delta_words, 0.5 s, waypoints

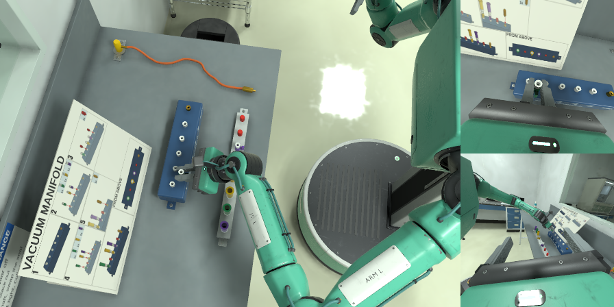R 261 883 761, -43 8 -90, -86 -33 39, 110. L -131 1115 372, -78 61 12, 16 1 99, 14. Base. Camera 1217, 0 93 36, 100 0 0

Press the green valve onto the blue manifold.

R right 0 L left 30 down 3 near 15 tipaway 0 close 14 B500500500
